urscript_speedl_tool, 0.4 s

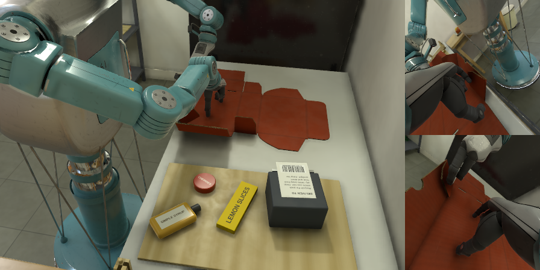R 39 659 977, 1 100 1, 49 -1 87, 55, tips 14 -3 124, 14 91 125, 6 44 69. L -21 635 1105, 0 100 0, 37 0 93, 42, tips 15 -8 117, 14 -87 118, 6 -44 74. Base. Camera 675, 0 63 78, 100 1 0

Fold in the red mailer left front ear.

speedl(in_tool([0.000, 0.000, 0.000, 0.00, 0.00, 0.00]), a=5) # right
rq_move(148) # right
set_thumb([0.000, 0.000, 0.000]) # right
set_index([0.000, 0.003, 0.000]) # right
set_middle([0.000, 0.000, 0.006]) # right
speedl(in_tool([-0.016, 0.008, -0.015, 0.00, 0.00, -0.01]), a=5) # left
rq_move(168) # left
set_thumb([0.001, -0.019, -0.024]) # left
set_index([0.003, 0.025, -0.024]) # left
set_middle([0.000, 0.000, 0.000]) # left
set_base([0.000, 0.000, 0.000])
